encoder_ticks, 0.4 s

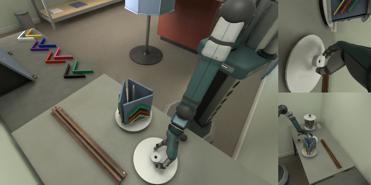R joints -25 59 99 -28 -51, 646 250 51, 53 -27 -80, 45 89 0, 49, tips 15 14 125, 21 79 126, 4 78 126. Torso joints 698. Base. Camera 837 381 706, -35 -56 -75, -86 51 3
1768,2723,3169,1728,1467,49,15,14,125,21,79,126,4,78,126,698,0,0,2048

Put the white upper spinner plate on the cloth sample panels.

1768,2752,3153,1715,1467,25,15,21,125,21,71,126,4,68,126,698,0,0,2048
